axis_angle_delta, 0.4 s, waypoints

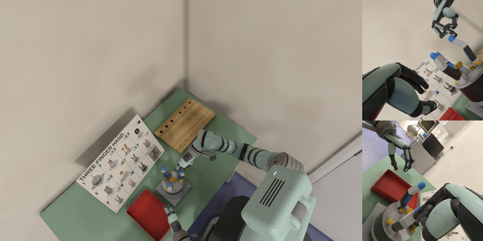R 418 -87 1003, 7 16 -98, 39 91 18, 0, tips 18 36 68, 15 37 103, 5 37 62. L 379 94 955, 62 -32 -72, -64 32 -70, 24, tips 13 -21 104, 18 -58 105, 4 -58 105. Base. Camera 196 250 2086, 30 -44 -85, -84 -54 -1

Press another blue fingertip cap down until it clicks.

right position: 0.7 0.8 0.1; rotation: -0.73 -0.63 -0.27 0.1; thumb: 0.0 0.1 0.0; index: 0.0 0.1 0.0; middle: 0.0 0.0 0.0
left position: 0.0 0.0 0.0; gripper: 2.4; thumb: 0.0 0.0 0.0; index: 0.0 0.0 0.1; middle: 0.0 0.0 0.0
base: 0.0 0.0 0.0
